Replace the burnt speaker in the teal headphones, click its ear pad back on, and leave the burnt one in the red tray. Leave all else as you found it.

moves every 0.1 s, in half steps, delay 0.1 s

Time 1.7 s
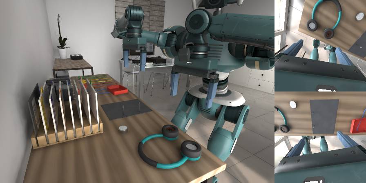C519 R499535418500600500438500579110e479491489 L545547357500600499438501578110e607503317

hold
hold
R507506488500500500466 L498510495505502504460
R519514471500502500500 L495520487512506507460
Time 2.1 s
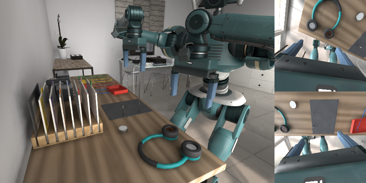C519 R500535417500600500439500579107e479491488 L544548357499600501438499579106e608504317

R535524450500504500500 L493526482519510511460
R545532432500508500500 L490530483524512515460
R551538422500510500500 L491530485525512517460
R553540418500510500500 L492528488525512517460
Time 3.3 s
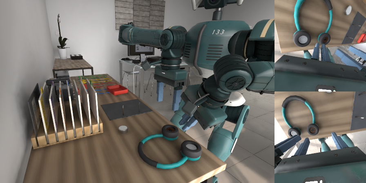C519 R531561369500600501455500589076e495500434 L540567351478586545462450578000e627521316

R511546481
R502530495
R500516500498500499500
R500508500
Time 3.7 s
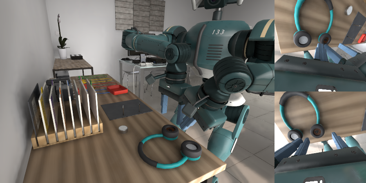C519 R533569367500600500457500590076e497504431 L540568351478587545462450578000e627521316

hold
hold
hold
R499504497 L502502496
R499508493 L504506491
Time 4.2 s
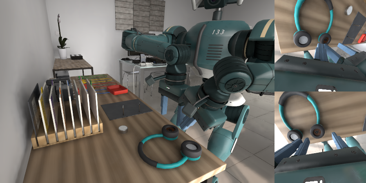C519 R533569366500600500457500590076e497504431 L541568351478587545462450578000e627521316

R498512490 L503514488
R498518490 L503520488
R498526490 L503526488
R500532491 L502530490
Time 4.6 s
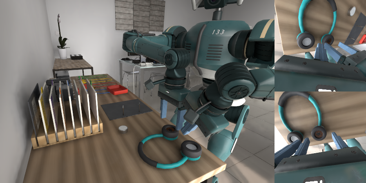C519 R532574364500600500456500590076e498507430 L541572348478587545462450578000e628522316

R500534496 L502528495
R498532499 L501522498
R500526500 L500516500
R501520498 L500522500
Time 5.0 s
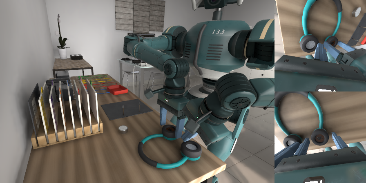C519 R533580364500600500456500590076e499511429 L542575347478586545462450578000e628524317

R499512497 L500526500
R498506499 L500528500
hold
hold
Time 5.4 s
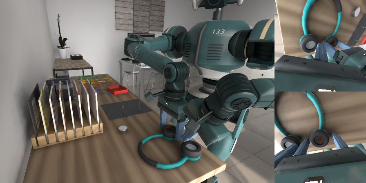C519 R533582364500600500456500590076e499511429 L542575347477586545463449578000e629524317

R499502497501500498460
R499502497501500498460
R499500497500500500460
hold
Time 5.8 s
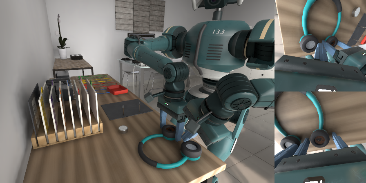C519 R533582364500600500457500590076e499512429 L542575347477586546463449578000e629524317

hold
hold
R498502499500500500460
R498502499500500500460
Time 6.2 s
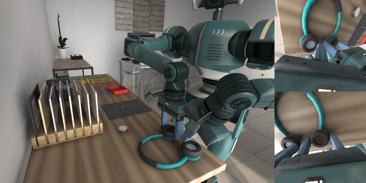C519 R533582364500600500456500590059e499511429 L542575347477586546463449577000e628524317

R498502499501500498490
R498502499501500498490
R498502499500500500490
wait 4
R498498499 L500530500
R498494499
R498488499
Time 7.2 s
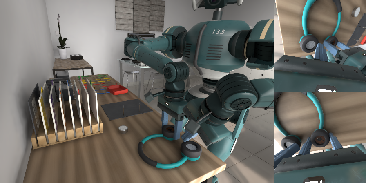C519 R533582364500600500457500590058e499511429 L542575347477586546463449577000e628524317

R498482499
R498482499
R496486498
R496486498
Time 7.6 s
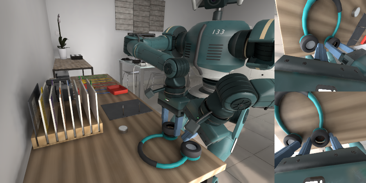C519 R533578364500600499456501590058e498509429 L541575347477586546463449577000e628524317

R499484497
R499484497
R499488497
R499494497
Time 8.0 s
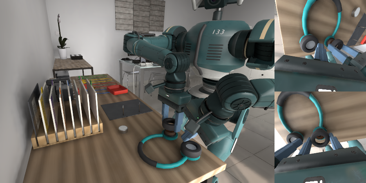C519 R533574364500600499457501590058e498507429 L541575347477586546463449577000e628524317

hold
hold
R496502498
R496502500 L500528500
R488498508 L500516500
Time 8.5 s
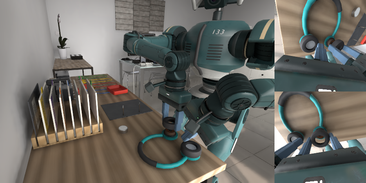C519 R532574364500600499457501590058e498507430 L541575347477586546463449577000e628524317

R477496518 L501502498497500497500
R458496536 L502484495487502494500
R440496552 L504466486478504490540e485468494
R429498563 L505464478473504488540
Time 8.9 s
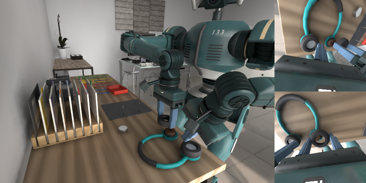C519 R525573370500600499456501590058e491506439 L542573346481589541462455581000e626521316

R428506565 L506476470471504487540
R434520561 L509486465471504487540
R442532553 L510490461471504487534
R461540535 L509494458471504487500
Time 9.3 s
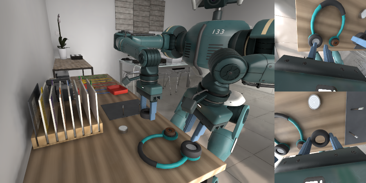C519 R510575384500600499456501590058e483507454 L544568339491598520461478589032e622516315

R482544516 L509498458471504487500
R496538505 L509500465478502490500
R500526500 L505500474485502494500
R501514498 L503500488
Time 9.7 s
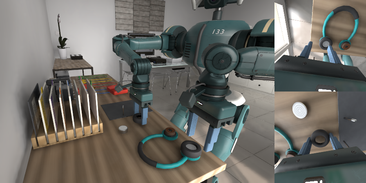C519 R507583387500600500456500590058e482510456 L545567332498600503462497592052e620514315

R501508498
R500506500
hold
hold
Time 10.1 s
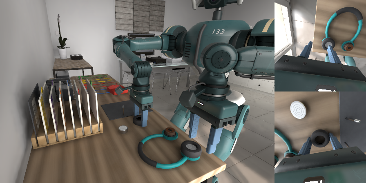C519 R507585387500600500457500590058e482511456 L546567330500600500463500593052e619513315

hold
hold
L500504500
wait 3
R500506500500500500512
hold
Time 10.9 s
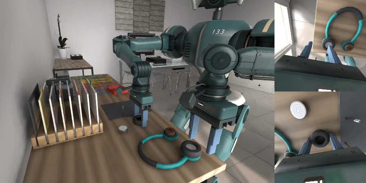C519 R507585387500600500457500590058e483511455 L546567330500600500463500593052e619513315

hold
hold
R498496504
R498482504e497486507
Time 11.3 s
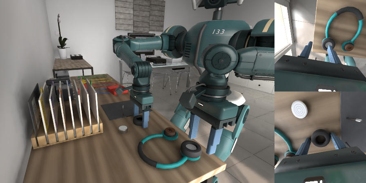C519 R507585387500600500456500590070e482511455 L546567330500600500463500593052e619513315

R503458497e499472502 Le500498500
R510440491e500466496 L500500500
R528438475e509470474 Le498500499
R554452451e524478445
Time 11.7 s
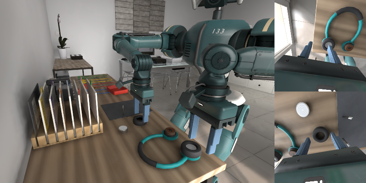C519 R508575386500600500457500590070e483505453 L546567330500600500463500593052e619513315

R572472435500500500482e538486423
R577488429e548494416
R573500433e548508425
R565506441e548510434
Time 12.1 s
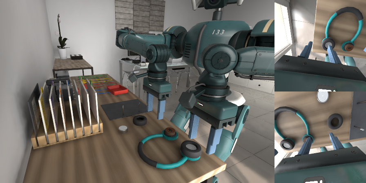C519 R524569371500600500456500590052e493504436 L546567330500600500463500593052e619513315

R547512457
R523518477
R508516491
R503512499
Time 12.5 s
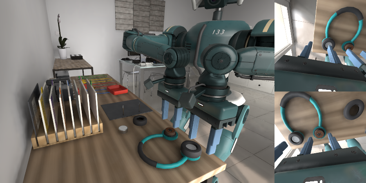C519 R532572364500600500457500590052e498506429 L546567330500600500463500593052e619513315

R500506500
hold
hold
hold
R499510502
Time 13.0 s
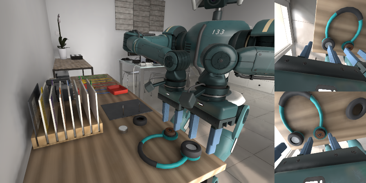C519 R532573364500600500457500590052e498506429 L546567330500600500463500593052e619513315

R499518502
R500524500
R501526498
R500522500
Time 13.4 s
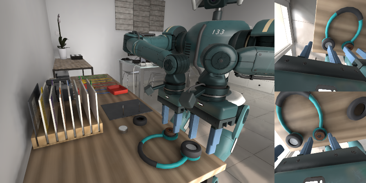C519 R532577364500600500457500590052e499508429 L546567330500600500463500593052e619513315

R498514499
R500508500
R500504500
R500502500
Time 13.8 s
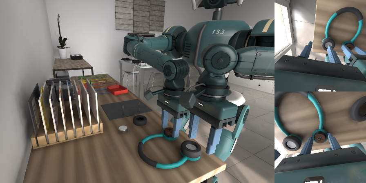C519 R532580364500600500457500590052e499510429 L546567330500600500463500593052e619513315

R500500500500500500460
R500500500500500500460
R500500500500500500460
R500500500500500500462
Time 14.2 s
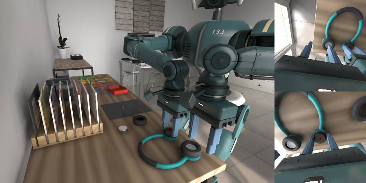C519 R532580364500600500456500590036e499510429 L546567330500600500463500593052e619513315

hold
hold
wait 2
R502484501 L488500508
R500466509 L473502521
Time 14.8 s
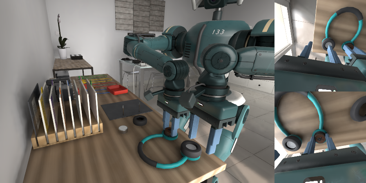C519 R532579364500600500456500590034e499509429 L545567331500600500463500593052e618513315

R495452537 L451502538
R488450567500502500500 L432504551
R487466590501502498500 L422504560
R486486603503502499500 L418504563
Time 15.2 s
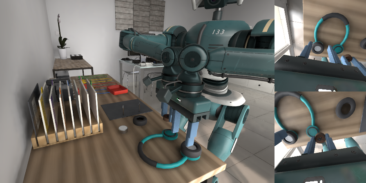C519 R531570374500600499457501590034e493504435 L533568339500600500463500593052e608514317

R478498606 L419504561
R471502605502502501500 L419504561
R463502604 L419502561
R458502602501504498500 L419502561
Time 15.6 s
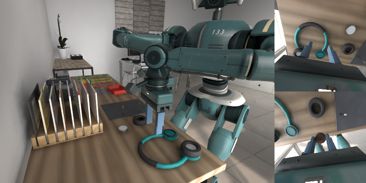C519 R525569400500600500458500591034e481502460 L513569355500600500463500593052e583515328

R454502600 L418506563
R451500597502502501500e486494616 L420508559
R451500597502502501500e497492621 L432514551
R451500597e508500628 L447520540
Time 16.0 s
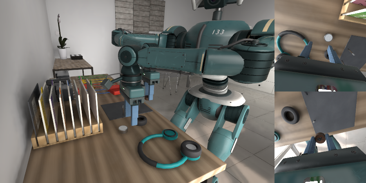C519 R514569422500600499460501592034e478501486 L496571367500600500463500593052e566516343

R451500597502504501500e519504626 L471524522
R449502596 L489522506
R450502594500502500500 L498518499
R450500594500502500500 L500508500
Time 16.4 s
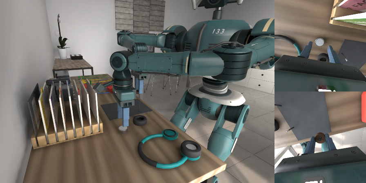C519 R503570443500600499462501593034e485503516 L492576370500600500463500593052e563517348

R449500596502504501500
R446500594 L501502498
R441502590
R436504586500502500500 L500500500
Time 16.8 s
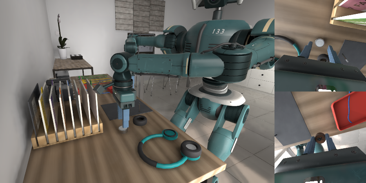C519 R491570464500600500464500593034e501506538 L492576370500600500463500593052e563517348

R430504581e563514551
R425506576501502503500e547514533
R432506566e532510523
R441504555502502501500e519506512
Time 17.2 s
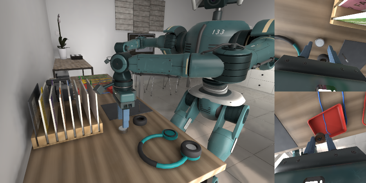C519 R476571481500600500465500594034e512509547 L492576370500600500463500593052e563518348

R457504538
R473502521
R490500509
hold
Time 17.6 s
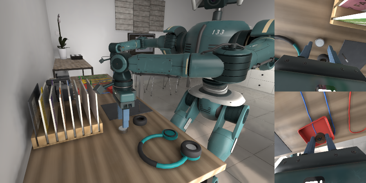C519 R470571487500600500466500594034e513509548 L492576370500600500463500593052e563518348

R500500500
hold
R500502500 L500502500
R500514500 L501514498
R499526502 L502528496
R498538504 L499530497
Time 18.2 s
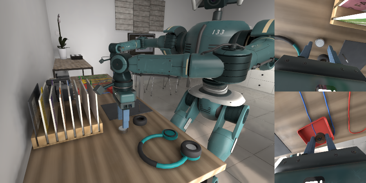C519 R470574488500600500466500594034e513509548 L492578370500600500463500593052e563519348

R498542504 L498524499
R499534502 L500516500
R500522500
R500512500 L500502500
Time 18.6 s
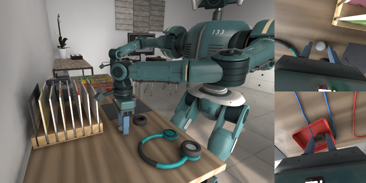C519 R470581488500600500466500594034e512509547 L492583370500600500463500593052e563521348

R500508500
hold
hold
R500504500500500500511 L500500500500500500460
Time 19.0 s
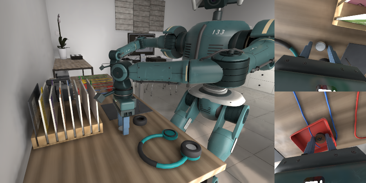C519 R470582488500600501466500594034e512509547 L492583370500600500463500593052e563521348

L500500500500500500460
L500500500500500500460
L500498500500500500460
L500500500500500500490
